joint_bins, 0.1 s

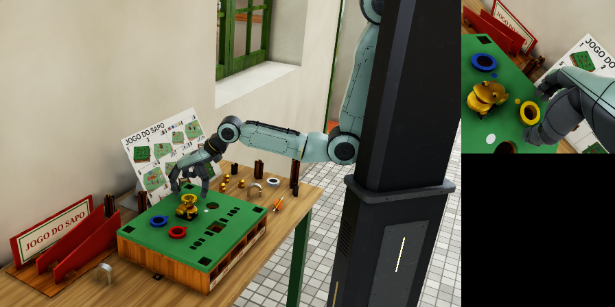R joints -61 0 98 -2 -61 3, 309 452 126, 0 0 -100, 51 86 0, 71, tips 19 12 149, 30 102 150, 8 101 150, -14 49 78. Torso joints 834. Base. Camera -943 705 857, 87 -27 -42, -28 -96 4

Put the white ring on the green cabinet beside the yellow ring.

141 124 134 143 124 103 182 128 127 128 128 129 128 128 129 128 128 128 128 128 128 128 128
